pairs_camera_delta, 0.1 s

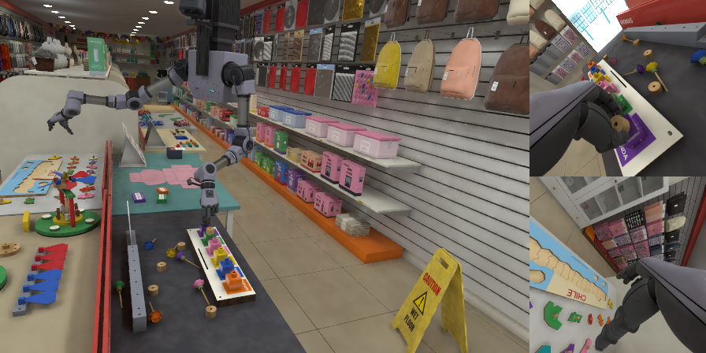R -1170 -264 2019, -19 61 77, -97 -23 -6, 96, tips 15 -12 123, 26 105 124, 5 106 125, -16 106 122, -40 102 103. L -265 193 1565, -7 95 30, -26 -30 92, 24, tips 16 -27 124, 22 -65 125, 5 -67 125, -11 -40 59, -27 -38 54. Base. Camera 745, 8 -96 -28

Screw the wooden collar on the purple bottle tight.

R: position x=+0 y=+0 z=+0 | L: position x=+1 y=+1 z=+1 rotation rx=-2.3 ry=+25.8 rz=+8.3 grip=-15 thumb thumb_x=+0 thumb_y=-15 thumb_z=-4 index index_x=-1 index_y=+7 index_z=-2 middle middle_x=+0 middle_y=+9 middle_z=-3 ring ring_x=+0 ring_y=-1 ring_z=-2 little little_x=+0 little_y=-1 little_z=-1 | base forward=+0 left=+0 turn_left=+0.0
